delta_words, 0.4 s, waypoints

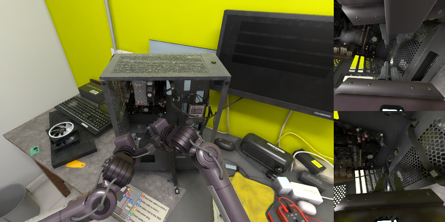R -59 465 465, -53 50 68, 46 85 -27, 22. L -129 474 438, 0 37 93, 30 89 -35, 5. Base. Head 0 38. Camera 680, 0 61 79, 100 0 0

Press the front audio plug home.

R near 8 tipnear 2 ccw 2 tipleft 3 L right 2 away 1 tipaway 2 cw 2 tipleft 1 close 5 B500500500
